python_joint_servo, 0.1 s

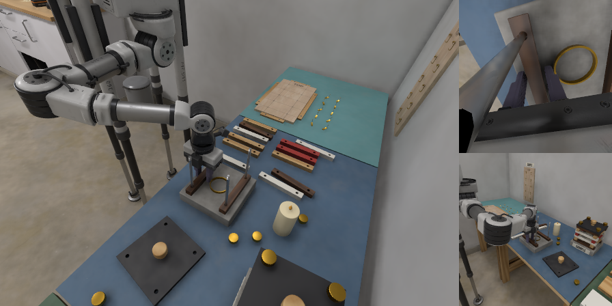R joints 76 90 -100 131 -97 83 -52, 590 -68 53, 0 0 -100, 95 31 0, 31. Torso joints 653. Base. Camera 985 -347 613, -52 51 -69, 66 75 6
arm.servo_j([1.335, 1.564, -1.742, 2.295, -1.694, 1.446, -0.913])
arm.gripper.move(0.031)
torso.move(0.653)
base.move(0.000, 0.000, 0.000)

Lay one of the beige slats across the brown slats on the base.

arm.servo_j([1.337, 1.574, -1.723, 2.300, -1.676, 1.453, -0.912])
